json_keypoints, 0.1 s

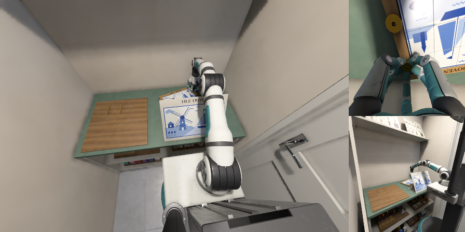R 779 -99 38, 0 -1 -100, 77 64 0, 20, tips 0 -18 146, 18 -5 146, 11 14 145, -10 14 146, -17 -5 146. Base. Head -8 56. Camera 14 176 778, 55 -8 -83, -13 -99 0
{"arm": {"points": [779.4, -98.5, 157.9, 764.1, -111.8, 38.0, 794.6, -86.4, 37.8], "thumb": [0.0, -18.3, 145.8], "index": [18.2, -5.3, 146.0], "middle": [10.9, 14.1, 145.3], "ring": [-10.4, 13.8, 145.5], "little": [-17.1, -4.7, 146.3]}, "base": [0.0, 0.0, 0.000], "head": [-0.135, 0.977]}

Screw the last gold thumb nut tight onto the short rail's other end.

{"arm": {"points": [777.8, -98.7, 157.8, 766.7, -101.7, 37.7, 790.7, -95.6, 37.8], "thumb": [0.0, -6.3, 139.0], "index": [0.5, -0.5, 136.2], "middle": [0.6, 1.2, 135.7], "ring": [-1.0, 1.3, 136.6], "little": [0.9, -2.3, 136.3]}, "base": [0.1, 0.1, 0.000], "head": [-0.136, 0.977]}
